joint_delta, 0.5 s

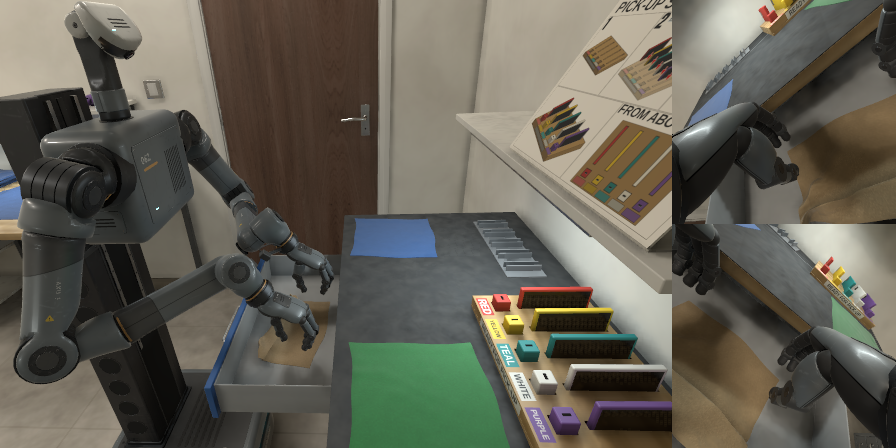R joints -14 28 -34 128 -9 -71 42, 423 -160 760, 0 0 -100, 100 -1 0, 36, tips 17 21 123, 26 73 124, 6 73 124, -15 74 121. L joints 16 31 -62 117 -7 -82 71, 447 30 756, 1 1 -100, -100 1 -1, 37, tips 17 -20 123, 26 -74 125, 6 -73 124, -15 -74 121. Torso joints 619. Base. Camera 577 -812 1379, -6 89 -45, 100 4 -5

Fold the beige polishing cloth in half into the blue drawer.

R488495494448482559512502t500498500i500501500m500501500r500500500 L490489487439478555518501t500501500i500500500m500500500r500499500 B500500500
